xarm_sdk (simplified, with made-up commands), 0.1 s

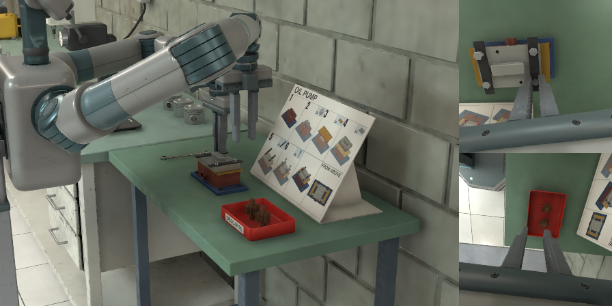R 480 -302 243, 0 0 -100, 100 0 0, 30. L 576 65 90, 0 0 -100, -11 99 0, 12. Camera -249 -1834 756, 39 87 -31, 91 -41 0
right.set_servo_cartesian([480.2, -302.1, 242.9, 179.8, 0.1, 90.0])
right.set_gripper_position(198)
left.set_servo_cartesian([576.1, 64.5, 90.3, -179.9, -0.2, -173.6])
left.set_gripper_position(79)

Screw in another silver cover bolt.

right.set_servo_cartesian([480.3, -301.9, 243.5, 179.8, 0.1, 90.0])
left.set_servo_cartesian([576.5, 65.1, 90.9, -179.8, 0.2, -210.1])
left.set_gripper_position(0)
